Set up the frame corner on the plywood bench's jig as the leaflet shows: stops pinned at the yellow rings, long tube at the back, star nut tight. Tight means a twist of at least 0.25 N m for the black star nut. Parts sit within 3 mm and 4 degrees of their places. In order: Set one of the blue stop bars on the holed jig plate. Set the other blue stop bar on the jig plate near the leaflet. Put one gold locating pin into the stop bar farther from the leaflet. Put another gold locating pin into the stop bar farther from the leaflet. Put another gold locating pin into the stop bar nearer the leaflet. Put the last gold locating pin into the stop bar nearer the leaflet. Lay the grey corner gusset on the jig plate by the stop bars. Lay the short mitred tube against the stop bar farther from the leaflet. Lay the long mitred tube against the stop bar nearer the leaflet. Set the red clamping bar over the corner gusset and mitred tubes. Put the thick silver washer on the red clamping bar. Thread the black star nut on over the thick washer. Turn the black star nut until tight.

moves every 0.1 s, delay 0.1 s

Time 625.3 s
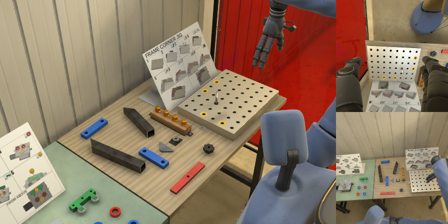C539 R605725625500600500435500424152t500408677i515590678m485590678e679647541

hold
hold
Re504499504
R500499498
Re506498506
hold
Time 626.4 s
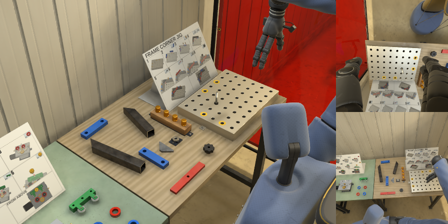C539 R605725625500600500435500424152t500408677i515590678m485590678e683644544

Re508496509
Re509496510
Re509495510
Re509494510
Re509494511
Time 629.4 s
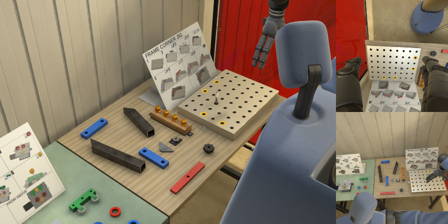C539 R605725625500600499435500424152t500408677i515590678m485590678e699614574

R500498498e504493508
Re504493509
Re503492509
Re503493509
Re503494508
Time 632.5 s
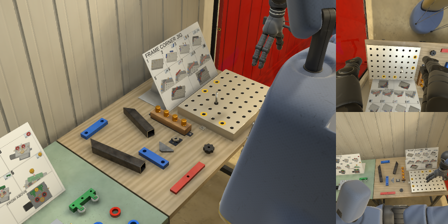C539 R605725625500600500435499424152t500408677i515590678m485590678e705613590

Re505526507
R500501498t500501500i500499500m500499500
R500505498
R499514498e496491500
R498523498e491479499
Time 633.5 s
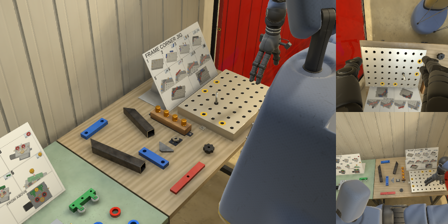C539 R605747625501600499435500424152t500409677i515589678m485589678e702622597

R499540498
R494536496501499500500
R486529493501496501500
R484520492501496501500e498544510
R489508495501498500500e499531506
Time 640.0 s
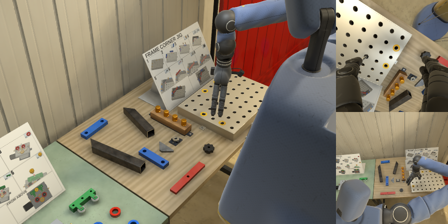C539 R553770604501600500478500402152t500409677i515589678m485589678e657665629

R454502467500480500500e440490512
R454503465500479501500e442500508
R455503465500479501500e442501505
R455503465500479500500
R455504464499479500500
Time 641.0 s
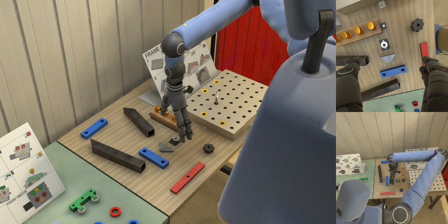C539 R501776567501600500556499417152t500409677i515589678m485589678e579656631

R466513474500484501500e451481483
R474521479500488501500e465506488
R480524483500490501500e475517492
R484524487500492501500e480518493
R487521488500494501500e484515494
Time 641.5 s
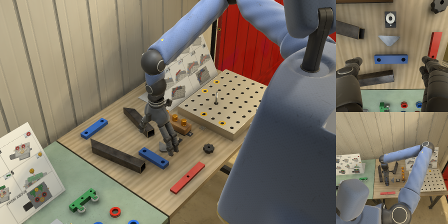C539 R487786558501600501573500431152t500409677i515589678m485589678e559653624

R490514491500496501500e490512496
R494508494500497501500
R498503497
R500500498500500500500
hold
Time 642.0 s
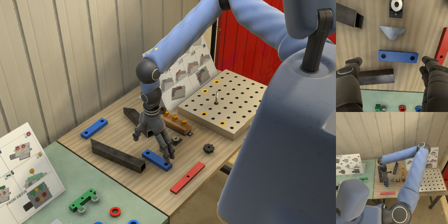C539 R483792555500600500577500436152t500409677i515589678m485589678e553658622

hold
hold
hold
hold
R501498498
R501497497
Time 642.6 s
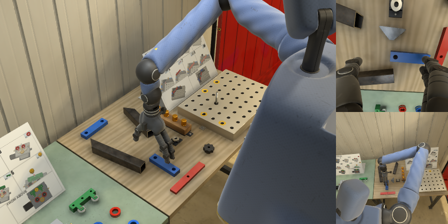C539 R483792555500600500576500436152t500409677i515589678m485589678e553658621

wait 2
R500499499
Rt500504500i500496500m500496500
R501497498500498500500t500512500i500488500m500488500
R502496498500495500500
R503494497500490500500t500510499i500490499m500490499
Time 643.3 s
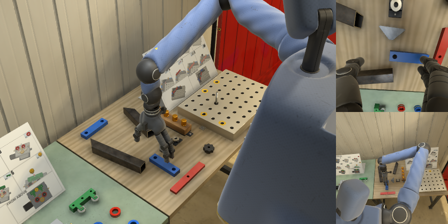C539 R484791554500600500578500437141t500417677i515581679m485581679e553658621

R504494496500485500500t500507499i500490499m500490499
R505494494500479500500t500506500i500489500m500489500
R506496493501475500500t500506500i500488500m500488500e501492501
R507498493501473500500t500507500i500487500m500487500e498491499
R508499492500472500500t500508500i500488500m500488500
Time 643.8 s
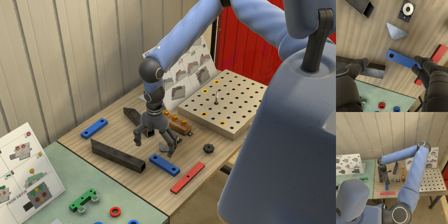C539 R487789552500600500596500474109t500430677i515562678m485562678e553654621

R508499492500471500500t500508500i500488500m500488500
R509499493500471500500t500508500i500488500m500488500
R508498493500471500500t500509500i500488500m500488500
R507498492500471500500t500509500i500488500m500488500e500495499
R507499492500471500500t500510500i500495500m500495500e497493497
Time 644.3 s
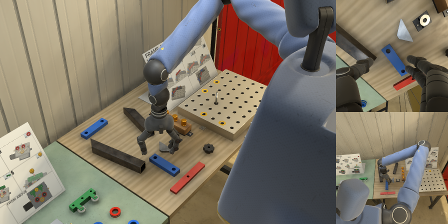C539 R491789549500600500596500528079t500443677i515544678m485544678e552651621

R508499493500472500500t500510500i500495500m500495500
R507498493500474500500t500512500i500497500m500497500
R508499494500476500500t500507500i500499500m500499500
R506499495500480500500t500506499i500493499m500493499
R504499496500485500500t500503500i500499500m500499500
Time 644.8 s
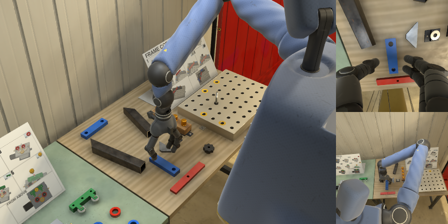C539 R495789546500600500573500568060t500456676i515539678m485539678e551648620

R502500497500490500500t500506499i500496499m500496499
R501502497501495500500t500515497i500490498m500490498
R501505498t500501500i500502500m500502500
R500507498500500500500t500497501i500504501m500504501
R500506499e500504500
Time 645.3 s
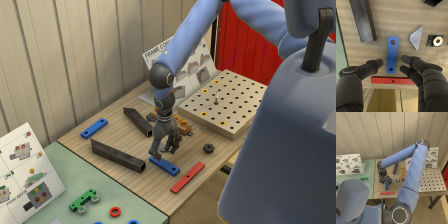C539 R495791545500600500566500575047t500465675i515534677m485534677e550649619

R500505499
hold
R501501498
hold
hold
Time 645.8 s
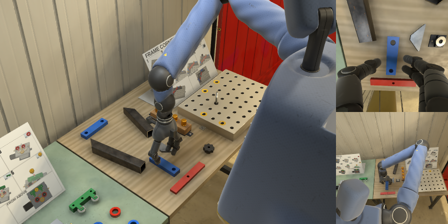C539 R495793545500600500566500575055t500460676i515538678m485538678e550650619

hold
R500501499
R500503499
R500508498
R500512498
R500515498
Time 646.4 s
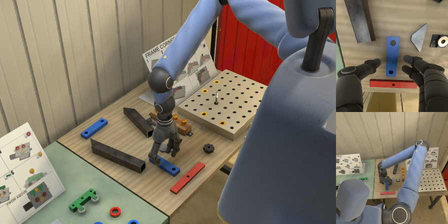C539 R495797545500600500566500575055t500460676i515538678m485538678e549654619

R500515499
R500514499
R500511499
R500507498
R500503498
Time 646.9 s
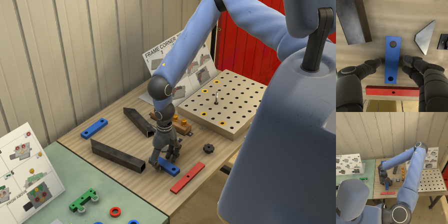C539 R495804545500600500566500575055t500460676i515538678m485538678e548659619

hold
hold
Rt500504500i500496500m500496500
Rt500512500i500488500m500488500
hold
Rt500512500i500488500m500488500
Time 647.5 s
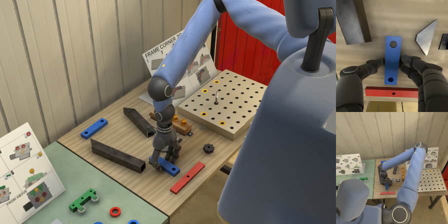C539 R495805545500600500566500575037t500469676i515529678m485529678e548659619

Rt500503499i500497499m500497499
Rt500511496i500491497m500491497
Rt500522491i500483494m500484494
Rt500528488i500479492m500479492
Rt500526489i500480493m500480493
R501494500t500527489i500479493m500479493
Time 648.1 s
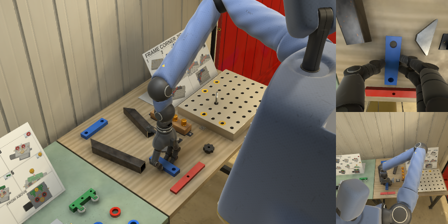C539 R495805545500600500566500575030t500473676i515526677m485526677e548660619

R503487502
R508476507
R513467514500499500500i500478492e526474511
R521458524e540468515
R528456531e551467517
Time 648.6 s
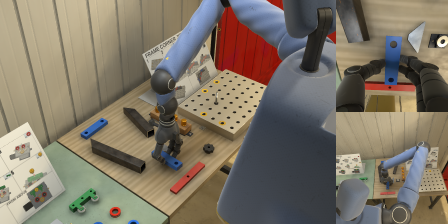C539 R499795550500600500565500576030t500474676i515526678m485526678e559650624

R533463538e562473519
R535475543500499499500e566483518
R537485545e568491516
R537492544e567496513
R537496544e567500510
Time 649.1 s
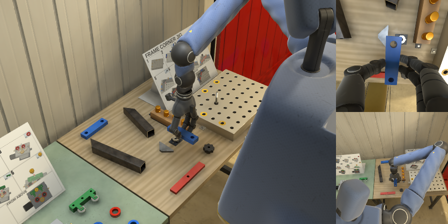C539 R516782570500600499565501576030t500474676i515526678m485526678e587641631

R537497544501499500500e566502506
R537496544e564503502
R537497543
R533499540e564522499
R529502535e560535498
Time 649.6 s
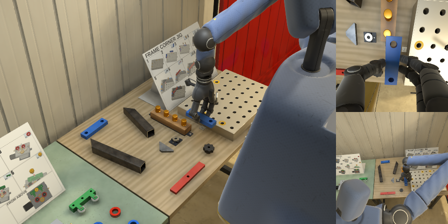C539 R538782597499600499564501577030t500474676i515526678m485526678e629645634

R524507528501499499500e543529497
R517510520e526515497
R509509511e512507498
R504506504e504506499
Re504502500
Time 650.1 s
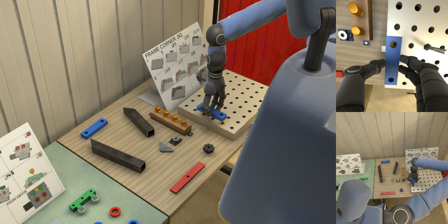C539 R548787608500600499563500578030t500474676i515526678m485526678e642654632

R500498499
hold
hold
R500496498
hold
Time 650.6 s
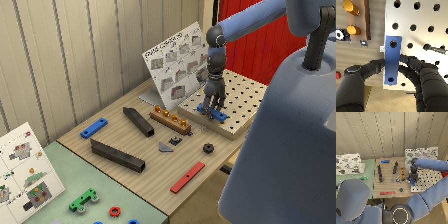C539 R549788609500600500563500577030t500474676i515526678m485526678e642654633

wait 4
R501497498
R502498498
R503498498500501500500
R503499498
R503500498
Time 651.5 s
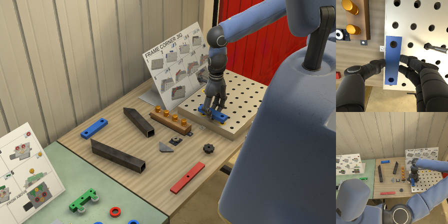C539 R550789608500600500564500577030t500474676i515526678m485526678e643654632

R502501498
R500501499
R499502499
R500502499e505513499
R500501498e507515499
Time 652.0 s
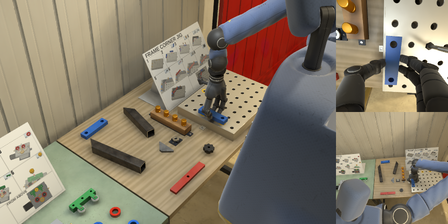C539 R550792608500600500564500577030t500474676i515526678m485526678e643657633

R501501498
R500500499
R500502498
hold
hold
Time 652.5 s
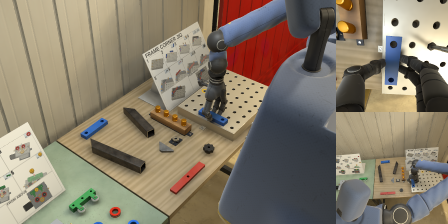C539 R550794608500600500564500577030t500474676i515526678m485526678e643659633

R500499498
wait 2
R500500499t500513496i500488497m500488497
Rt500501500i500499500m500499500
R500499498t500499500i500501500m500501500
R500498498t500498500i500503500m500503500
R500494499t500497500i500503500m500503500
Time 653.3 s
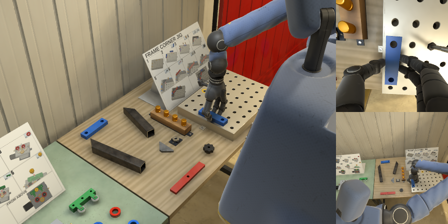C539 R550793608500600500564500577034t500472676i515529678m485529678e643659633

R499489499500501500500t500492500i500508500m500508500
R494482498501503500500t500489500i500509500m500509500
R487477497501504500500
R476478497500508500500
R466482498500511500500e467490504
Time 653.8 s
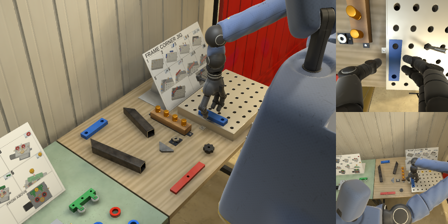C539 R546786608500600501568500574054t500461676i515538678m485538678e642657633

R455490497500514499500
R447495496500517500500
R443497496500519500500
R443497496500519500500
R443498496500519501500e446502498
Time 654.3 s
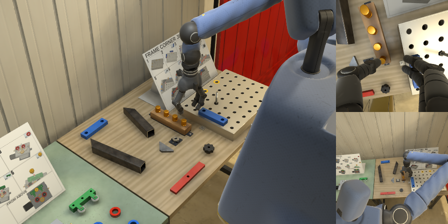C539 R516782607501600500588499547056t500460676i515538678m485538678e610654635

R443498495500519501500e447501496
R443498496500519501500
R443498496500519501500
R442498496501518501500
R442498496501518501500
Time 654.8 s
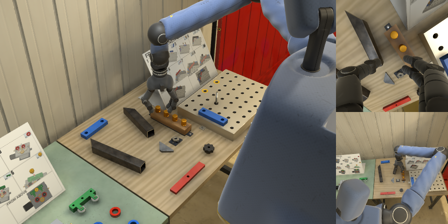C539 R485782606501600500599499513056t500460676i515538678m485538678e581656631

R443498495501519501500
R443497496501519501500e450503483
R443498496500519501500e446491478
R442498496500519501500e444495474
R442498496501519501500
